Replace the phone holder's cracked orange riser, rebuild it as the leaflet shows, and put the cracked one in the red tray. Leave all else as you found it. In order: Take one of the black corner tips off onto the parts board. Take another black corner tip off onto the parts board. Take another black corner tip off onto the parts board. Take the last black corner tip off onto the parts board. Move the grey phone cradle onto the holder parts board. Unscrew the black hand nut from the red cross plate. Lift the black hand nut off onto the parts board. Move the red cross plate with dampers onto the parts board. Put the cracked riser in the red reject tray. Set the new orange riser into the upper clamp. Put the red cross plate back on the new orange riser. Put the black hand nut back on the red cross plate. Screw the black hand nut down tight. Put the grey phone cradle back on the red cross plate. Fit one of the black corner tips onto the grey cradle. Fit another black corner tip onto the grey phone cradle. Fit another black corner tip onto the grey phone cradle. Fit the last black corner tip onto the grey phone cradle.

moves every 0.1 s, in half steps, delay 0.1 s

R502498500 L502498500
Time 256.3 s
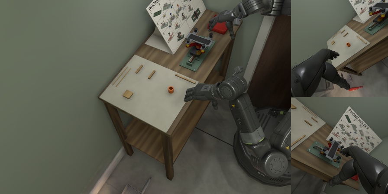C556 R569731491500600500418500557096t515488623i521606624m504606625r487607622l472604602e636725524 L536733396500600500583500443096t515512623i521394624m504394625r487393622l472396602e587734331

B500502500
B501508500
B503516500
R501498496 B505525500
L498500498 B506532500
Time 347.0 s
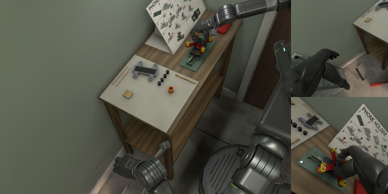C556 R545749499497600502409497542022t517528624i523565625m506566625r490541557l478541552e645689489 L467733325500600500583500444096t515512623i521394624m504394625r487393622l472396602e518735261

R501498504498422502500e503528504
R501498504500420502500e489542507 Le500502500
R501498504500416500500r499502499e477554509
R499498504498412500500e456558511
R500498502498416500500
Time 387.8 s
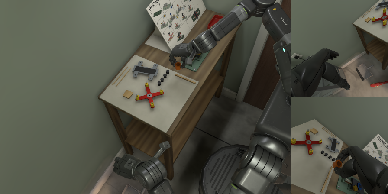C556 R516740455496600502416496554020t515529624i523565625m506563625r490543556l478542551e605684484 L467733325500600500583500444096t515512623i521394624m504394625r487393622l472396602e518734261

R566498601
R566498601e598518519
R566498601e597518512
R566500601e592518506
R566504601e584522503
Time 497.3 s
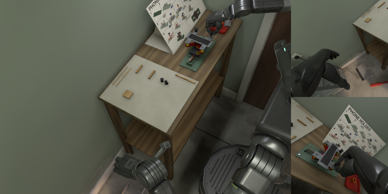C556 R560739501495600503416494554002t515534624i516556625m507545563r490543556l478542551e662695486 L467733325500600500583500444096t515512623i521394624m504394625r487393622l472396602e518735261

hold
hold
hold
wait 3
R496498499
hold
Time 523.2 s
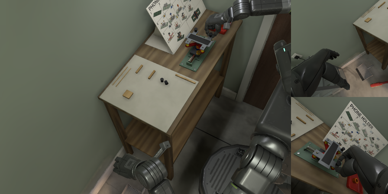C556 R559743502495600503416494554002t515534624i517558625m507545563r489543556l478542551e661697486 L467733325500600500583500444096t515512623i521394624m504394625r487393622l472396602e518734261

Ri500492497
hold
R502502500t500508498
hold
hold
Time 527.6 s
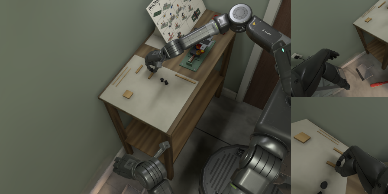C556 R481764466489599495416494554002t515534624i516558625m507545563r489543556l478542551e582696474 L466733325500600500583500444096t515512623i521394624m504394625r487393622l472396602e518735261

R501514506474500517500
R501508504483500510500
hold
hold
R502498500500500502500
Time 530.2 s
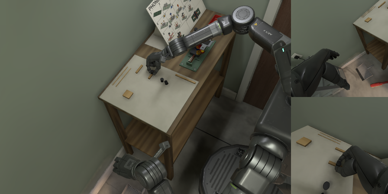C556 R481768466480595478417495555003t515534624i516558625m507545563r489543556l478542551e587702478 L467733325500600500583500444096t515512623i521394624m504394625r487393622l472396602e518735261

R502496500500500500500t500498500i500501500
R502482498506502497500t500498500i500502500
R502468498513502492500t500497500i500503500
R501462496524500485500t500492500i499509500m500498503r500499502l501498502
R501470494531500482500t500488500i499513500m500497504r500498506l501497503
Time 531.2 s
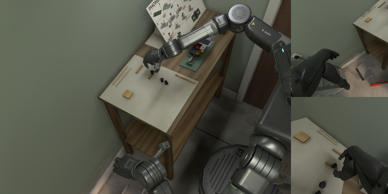C556 R481760466495600503416494554025t515519624i515575625m506543573r490541562l478539556e579694472 L466733325500600500583500444096t515512623i521394624m504394625r487393622l472396602e518735261

R502496500500500500500r500500502l501500502
Rl500500502
Rr500499501
Rr500499501
hold
Rr500500501
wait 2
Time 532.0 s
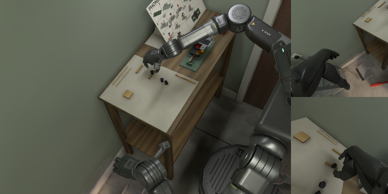C556 R481760466495600503416494554026t515518624i515575625m506543574r490540566l478539559e579693471 L467733325500600500583500444096t515512623i521394624m504394625r487393622l472396602e518735261

R502510498t500505500i500495500
R502522496e493506495
R502530496t500505500i500495500
R502526498t500504500i500494500
R502518500t500504500
Rt500504500i500494500
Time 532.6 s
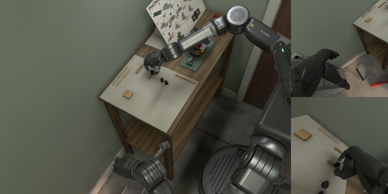C556 R481765465495600503416494554017t515524624i515569626m506543573r490540566l478539559e578695471 L466733325500600500583500444096t515512623i521394624m504394625r487393622l472396602e518735261

Rt500504500i500494500
Rt500504500i500494500
Rt500504500i501494500
Rt500504500i501494500
Rt500505500i501494500
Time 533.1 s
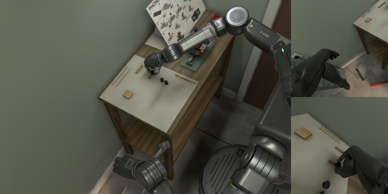C556 R481766465495600503416494554006t515530624i516560626m506543574r490540566l478539559e578696471 L467733325500600500583500444096t515512623i521394624m504394625r487393622l472396602e518735261

R504496501t500501499i500497499
R504490501t500507498i501492497m500500499r500500499l501500499
R502484500t501513496i502487495m501500497r500500497l501500497
R502484500t502517495i503485494
Rm500500497r500500497l501500497
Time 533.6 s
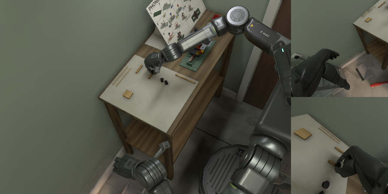C556 R481765465495600503416494554003t515532624i516557625m506543573r490540565l479539558e578695471 L467733325500600500583500444096t515512623i521394624m504394625r487393622l472396602e518735261

Ri502485494m500500497r500500497
Rm500500497l500500498
Rm500500497r500500497l500500498
hold
Rm500500497r500501497l500501498
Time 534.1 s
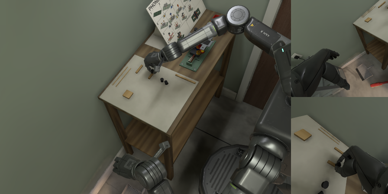C556 R481764465495600503416494554001t515533624i516556625m507544567r490540560l479540554e578695471 L467733325500600500583500444096t515512623i521394624m504394625r487393622l472396602e518735261

hold
Rm500500497r500501498l500501498
R502502500
R502510500
R502512500m500501499r500501499l500501499
R504508501
hold
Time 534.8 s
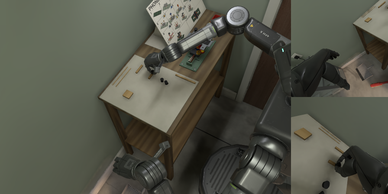C556 R481766465495600503416494554001t515533624i516556625m507544563r490541557l478541551e578696471 L467733325500600500583500444096t515512623i521394624m504394625r487393622l472396602e518735261

hold
hold
R502498500500498500500t502512496i502489496r500501500
Rt501504499i501496499
R502496500t500499500i500501500r500499500
R504496501t500499500i500501500r500499500
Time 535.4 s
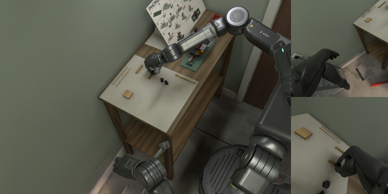C556 R481766465495600503416494553002t515533624i516556625m507545563r490543556l478542551e578696471 L467733325500600500583500444096t515512623i521394624m504394625r487393622l472396602e518735261

Rt500498500i500501500
R504496501t500498500i500502500
Rt500495500i499507500m500500502r500500501l500499501
R504496501500502500500r500498503
Rt500498500m500499507r500499506l500499504
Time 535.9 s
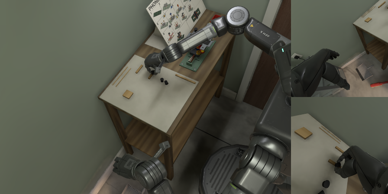C556 R482766465495600503416494553009t515529624i516561626m507545563r490542556l478541551e578696471 L467733325500600500583500444096t515512623i521394624m504394625r487393622l472396602e518735261

R502498500t500501500m500499504r500499504l501499503
Rm500498505l501499506
Rm500499504r500500502
Rl500499504
Rr500500502l500500502
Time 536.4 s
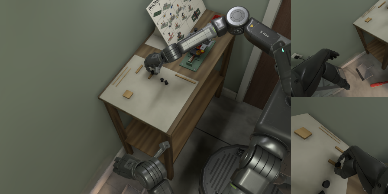C556 R482766465495600503416494554011t515528624i515566626m507542571r491540562l479539558e578696471 L467733325500600500583500444096t515512623i521394624m504394625r487393622l472396602e518735261

Rm499501502r500500502
Rt500505500i500494500r500500503
R502498500500498500500
Rt500505500i501493500
Rt500504500i501493500
Rt500501500i500497499
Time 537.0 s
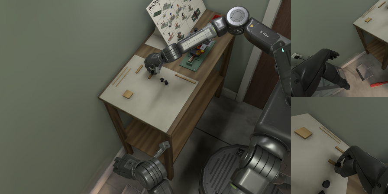C556 R481766465495600503416494553005t515532625i516560626m506543574r491540566l478539560e578696471 L467733325500600500583500444096t515512623i521394624m504394625r487393622l472396602e518735261

Rt500507498i501492497m500500499r500500499l500500499
R504494501t501513496i502487495m501500497r500500497l501500497
R504486501t502517494i503485494
R502482500m500500497r500500497l501501497
R502488500i503484494m500500497r500500497
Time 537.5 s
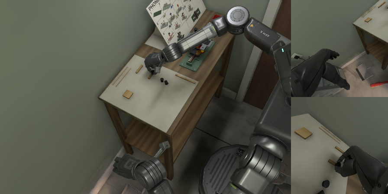C556 R482765465495600503416494553002t515534624i516557625m507543571r491540564l479539557e579696471 L466733325500600500583500444096t515512623i521394624m504394625r487393622l472396602e518735261

Rm500500497l500500498
Rm500500497r499500497l500500498
hold
Rm500500497r500501497l500501498
hold
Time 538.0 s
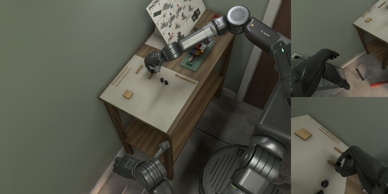C556 R482764465495600503416494553000t515535624i517557626m506544567r490540560l479540554e579695471 L467733325500600500583500444096t515512623i521394624m504394625r487393622l472396602e518735261

Rm500500497r500501498l500501498
hold
R504494501
R504472502t502515495m500501499r500501499
R508444503e508466501
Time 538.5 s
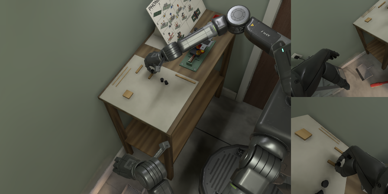C556 R482764465496600503416495553001t515535624i517557626m507544563r490541557l478542551e579695471 L466733325500600500583500444096t515512623i521394624m504394625r487393622l472396602e518735261

R517412508e521448507
R532394514502502500500t503515495r499501499e536442515
R548390522e554442523
R561402528500500500500e561450526
R580424538e578462536
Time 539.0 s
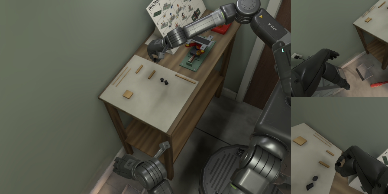C556 R488742468495600504416494554001t516535624i517557626m507545563r490542556l478542551e586684474 L467733325500600500583500444096t515512623i521394624m504394625r487393622l472396602e518735261

R597454545e593476542
R609480550
R610490552
R612498553
R612498553e615514529
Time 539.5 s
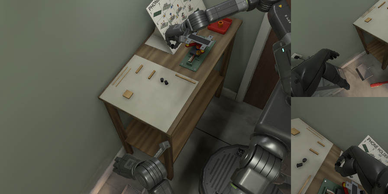C556 R512734479495600504416493554001t516535624i517557626m507545563r490542556l478542551e609679484 L467733325500600500583500444096t515512623i521394624m504394625r487393622l472396602e518735261

R612498553e614518521
R612498553e617522513
R614500553e616532507
R612500553e615536499
R610504552e616540491
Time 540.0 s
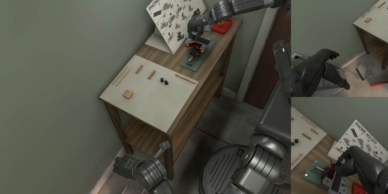C556 R539734492495600504416493554001t516535624i517557626m507545563r490542556l478542551e638685489 L467733325500600500583500444096t515512623i521394624m504394625r487393622l472396602e518735261

R605512550
R584526541
R557536527t503515495i501485494r500501500
R527528513
R508512503
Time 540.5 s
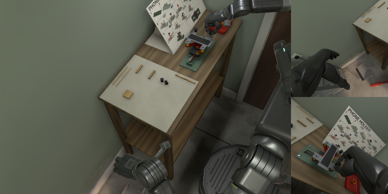C556 R559739501495600504416493554001t517535624i516557625m507545563r490543556l478542551e660695486 L467733325500600500583500444096t515512623i521394624m504394625r487393622l472396602e518735261

hold
R500500500500502500500
hold
hold
R500498500
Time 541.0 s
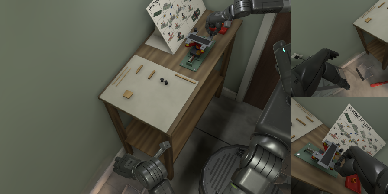C556 R559740502495600504416494554001t518535624i516557625m507545563r490543556l478542551e661696486 L467733325500600500583500444096t515512623i521394624m504394625r487393622l472396602e518735261

hold
hold
hold
hold
R498500500t500515495
hold
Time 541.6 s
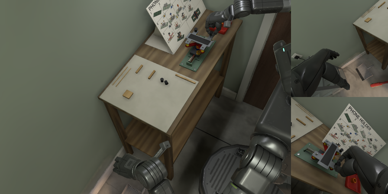C556 R559740501495600504416494554002t518534624i516558625m507545563r490543556l478542551e661696486 L467733325500600500583500444096t515512623i521394624m504394625r487393622l472396602e518735261

hold
hold
R502504502
R501510504500500498500
R501514504t499515495
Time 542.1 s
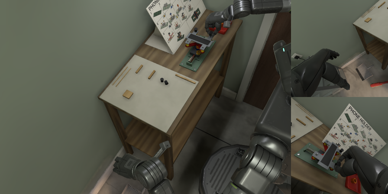C556 R559740502495600504416494554002t518534624i516558625m507545563r490543556l478542551e661696486 L467733325500600500583500444096t515512623i521394624m504394625r487393622l472396602e518735261

R500510502
R500506500
hold
hold
hold
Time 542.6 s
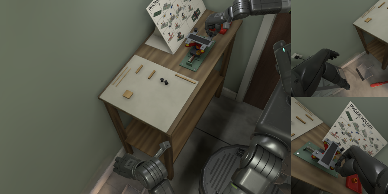C556 R559743502496600504416494554002t516534624i516557625m507545563r490543556l478542551e661696486 L467733325500600500583500444096t515512623i521394624m504394625r487393622l472396602e518735261

hold
hold
Rt501518494i503481493
R502502502t501522492i504478491
R502504502
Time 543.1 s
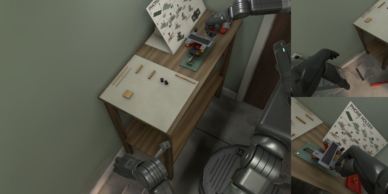C556 R559743502496600504416494554002t516534624i516557626m507545563r490543556l478542551e661696486 L467733325500600500583500444096t515512623i521394624m504394625r487393622l472396602e518735261

R502506502t502522491i504478490
Ri504477490
hold
hold
R500504500t504528488i506472486
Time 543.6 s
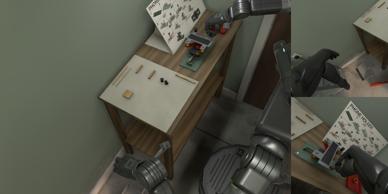C556 R559743502495600504416494554001t515535624i516557626m507545563r490543556l478542551e661696486 L467733325500600500583500444096t515512623i521394624m504394625r487393622l472396602e518735261

R500506500t504529487i506471485
R500508502i506470485
R502512502
hold
hold
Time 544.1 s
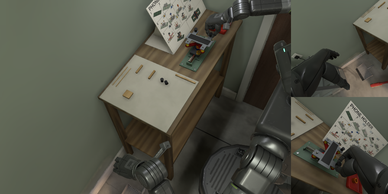C556 R559744502495600504416494554001t515535624i516557625m507545563r490543556l478542551e661696486 L467733325500600500583500444096t515512623i521394624m504394625r487393622l472396602e518735261

R500510502
hold
hold
R502514502t504531486i506469483
R501520504i507468483
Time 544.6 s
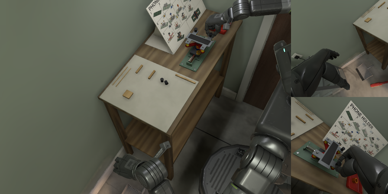C556 R559744502495600504416494554001t515535624i516557625m507545563r490543556l478542551e661696486 L467733325500600500583500444096t515512623i521394624m504394625r487393622l472396602e518735261

R501520504
Rt505531485
R502514502
hold
hold
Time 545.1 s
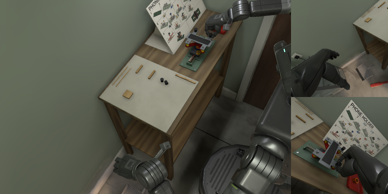C556 R559745502495600504416494554001t515535623i516557625m507545563r490543556l478542551e661697486 L467733325500600500583500444096t515512623i521394624m504394625r487393622l472396602e518735261

R502510502t502516494i503483493
R502506502t500499500i500499500
Ri500501500
Rt500499500i500501500
Rt500498500i500501500
R502500502t500497500i500502500
R502480502t500491500i499510499m500499504r500498503l500499501
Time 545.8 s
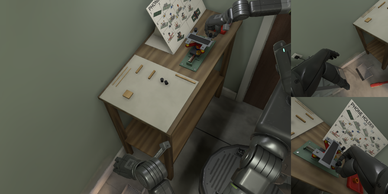C556 R559745502495600504416494554004t515533623i516560626m507545563r490543556l478542551e661697486 L467733325500600500583500444096t515512623i521394624m504394625r487393622l472396602e518735261

R498454500500502500500t500483501i499517499r500497504l501497503
R481440488500512500500t500487501m500498505r500498507l501498505
R461446471500522500500t500494500i500507500m500500506l500499503e452456510
R445466457500532500500i500501500m500500506r500500504l500500502
R438484452500538500500t500501500m500501505l500500502
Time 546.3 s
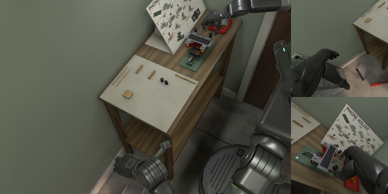C556 R556736500496600504420494560027t515517624i515576625m507543569r490540563l479539556e657693487 L467732325500600500583500444096t515512623i521394624m504394625r487393622l472396602e518735261

R434496449500540500500r500500502
R434500449500542500500l501500502
R434500451500542500500r500500501
R434498451500540500500l500500502
R434498449500540500500l500500501e378464476
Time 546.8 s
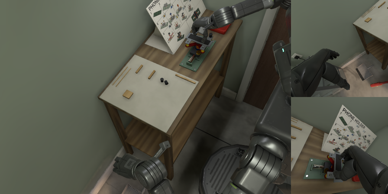C556 R540734488497600505444494583026t515518624i515576625m507544574r490540566l479539558e632681488 L467733325500600500583500444096t515512623i521394624m504394625r487393622l472396602e517735261

R436498449500540500500e379466466
R436498449500542502500e380474459
R438500450500542502500e383486453
R436500451500540500500
R434502451500540500500
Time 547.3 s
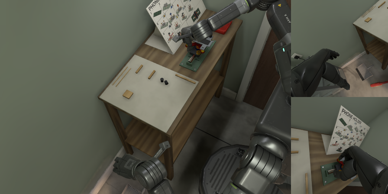C556 R524734476499600506476494597026t515518624i515576625m507544574r490540566l479539559e603675480 L467733325500600500583500443096t515512623i521394624m504394625r487393622l472396602e518735261

R430514447500540500500
R427530440502536500500
R431554443502526500500e402538427
R436574449500516502500e416548435
R443590456500508502500e431558443
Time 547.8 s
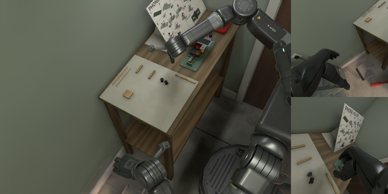C556 R507740463501600506506494600026t515518624i515576625m507544574r490540566l479539559e576679464 L466733325500600500583500444096t515512623i521394624m504394625r487393622l472396602e518734261

R450594461e440564448
R460582469
R469562476
R484532486
hold
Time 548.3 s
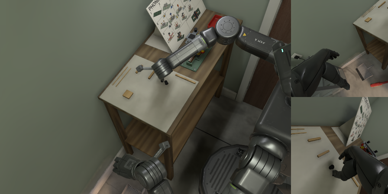C556 R494760454501600506510494599026t515518624i515576625m507544574r490540566l479539559e563693453 L466733325500600500583500444096t515512623i521394624m504394625r487393622l472396602e517735261

R502500500
hold
hold
hold
hold
hold
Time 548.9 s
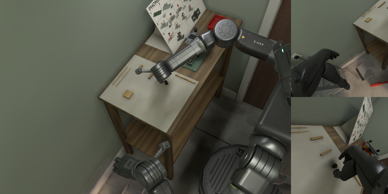C556 R494762453501600506510494599026t515518624i515576625m507544574r490540566l479539559e562694452 L467733325500600500583500444096t515512623i521394624m504394625r487393622l472396602e517735261

hold
R506496501
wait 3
R504510501t500502500i500498500
R506524501t500505500i500496500
R506532501
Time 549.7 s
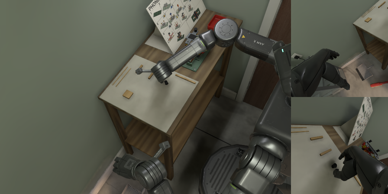C556 R494762453501600506510494599026t515519624i515575625m507544574r490540566l479539559e563694452 L467733325500600500583500444096t515512623i521394624m504394625r487393622l472396602e517735261

R504530501t500504500i500496500
R502518500t500503500i500496500
Rt500503500
Rt500504500i500496500
Rt500504500i500496500
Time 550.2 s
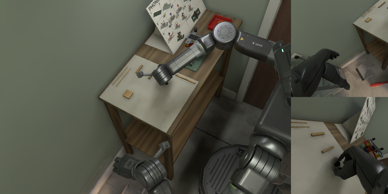C556 R494768453501600506510494599017t515524624i515569625m507544574r490540566l479539559e562698452 L467733325500600500583500444096t515512623i521394624m504394625r487393622l472396602e517735261

Rt500504500
Rt500505500i500496500
Rt500505500i500496500
Rt500505500i500496500
Rt500506500i500496501
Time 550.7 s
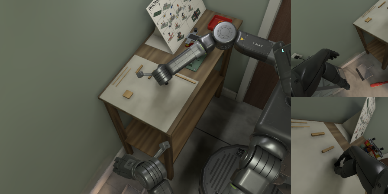C556 R494768453501600506510494599009t515529625i515564625m507544574r490540566l479539559e562698452 L467733325500600500583500444096t515512623i521394624m504394625r487393622l472396602e517735261

Rt500506499i500496500
R504490501t500506500i501494500
R504484501t500502499i500497499
R502484500t501507497i501491497m500500499r500500499l500500499
Rt501513495i502486495m500500497r500500497l501500497
